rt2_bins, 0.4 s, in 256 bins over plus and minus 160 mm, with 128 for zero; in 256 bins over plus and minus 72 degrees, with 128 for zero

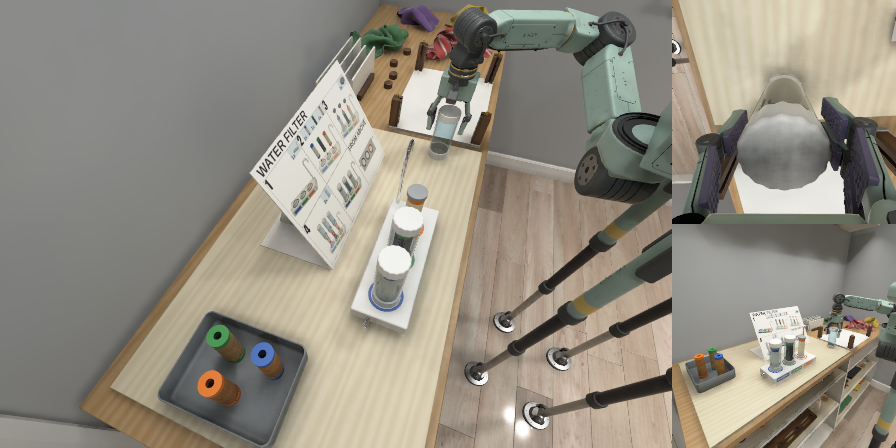R 615 -21 116, 0 0 -100, 97 25 0, 72. Base. Camera 361 744 685, 39 -44 -81, -77 -64 -2

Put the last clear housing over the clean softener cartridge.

0 128 128 128 128 128 128 153 128 128 128
